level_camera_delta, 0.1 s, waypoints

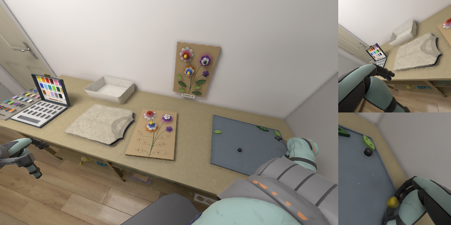R 689 599 271, 0 100 0, 99 0 16, 17, tips 14 19 90, 14 60 92, 5 37 63. L -369 354 143, 0 100 0, 50 0 -87, 81, tips 13 10 103, 18 -89 104, 3 -90 105. Base. Head -30 40. Camera 607, 3 70 71, 100 -4 0

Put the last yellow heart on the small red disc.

R500500500500498500492t501505500i501493500m500500500 L499500500500500500500 B500500500 E501500
